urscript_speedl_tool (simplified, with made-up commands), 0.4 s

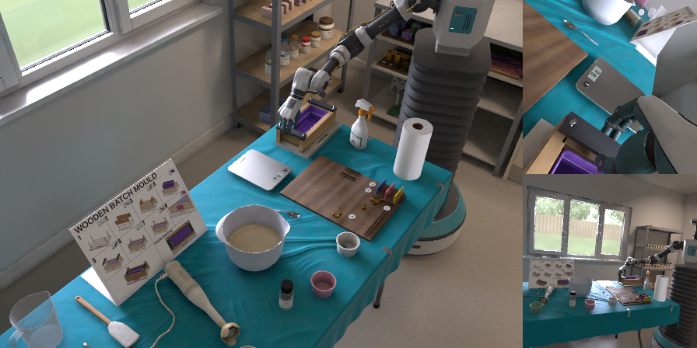R 125 1329 1747, 1 100 2, -59 2 -81, 23, tips 15 27 125, 23 65 125, 6 65 125, -10 43 56, -22 42 51. Base. Camera 1434, 0 67 74, 100 0 0

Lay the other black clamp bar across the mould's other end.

speedl(in_tool([0.002, 0.000, 0.004, -0.02, -0.01, 0.00]), a=5)
rq_move(231)
set_thumb([-0.003, -0.024, 0.007])
set_index([0.002, 0.014, 0.005])
set_middle([0.001, 0.008, 0.003])
set_ring([0.000, 0.000, 0.000])
set_little([0.000, 0.000, 0.000])
set_base([0.000, 0.000, 0.000])
